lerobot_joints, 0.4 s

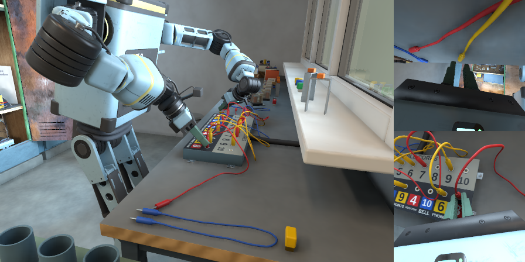R joints 90 60 -115 139 16 -59 81, 379 -191 57, 60 25 -76, 38 -92 0, 11. L joints 98 39 -120 90 99 -105 14, 342 348 33, -61 46 -64, -60 -80 1, 19. Torso joints 495. Base. Camera 559 -946 347, -25 92 -32, 96 26 2
{"right_j1.pos": 90.5, "right_j2.pos": 60.1, "right_j3.pos": -114.9, "right_j4.pos": 138.5, "right_j5.pos": 15.7, "right_j6.pos": -58.9, "right_j7.pos": 80.9, "right_grip.pos": 10, "left_j1.pos": 97.9, "left_j2.pos": 38.9, "left_j3.pos": -120.3, "left_j4.pos": 90.2, "left_j5.pos": 98.5, "left_j6.pos": -105.0, "left_j7.pos": 14.1, "left_grip.pos": 17, "t1.pos": 495.1, "forward.pos": 0.0, "left.pos": 0.0, "turn_left.pos": 0.0}

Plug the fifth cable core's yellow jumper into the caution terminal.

{"right_j1.pos": 90.8, "right_j2.pos": 60.4, "right_j3.pos": -114.5, "right_j4.pos": 139.0, "right_j5.pos": 16.6, "right_j6.pos": -59.2, "right_j7.pos": 80.4, "right_grip.pos": 0, "left_j1.pos": 95.9, "left_j2.pos": 37.9, "left_j3.pos": -120.3, "left_j4.pos": 88.2, "left_j5.pos": 97.2, "left_j6.pos": -103.6, "left_j7.pos": 13.5, "left_grip.pos": 17, "t1.pos": 494.2, "forward.pos": 0.1, "left.pos": 0.0, "turn_left.pos": 0.0}
